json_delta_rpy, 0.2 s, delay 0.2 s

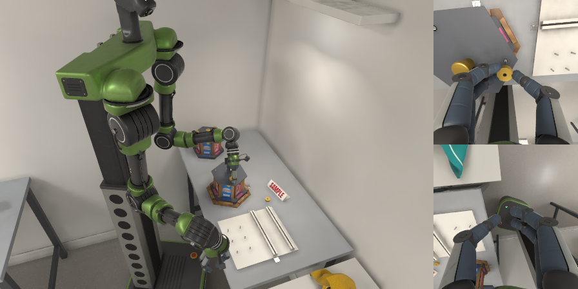R 341 -369 1056, -10 -4 -99, -90 -42 11, 16, tips 0 -17 145, 12 16 146, -12 16 147. L 386 127 1031, 0 0 -100, 25 -97 0, 19, tips 0 19 145, 12 -16 146, -12 -18 146. Base. Camera 400 -908 2020, -7 80 -60, 100 10 1

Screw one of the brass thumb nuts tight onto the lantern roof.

{"left": {"position": {"x": 4.2, "y": 0.9, "z": 0.1}, "grip": 0.03}}
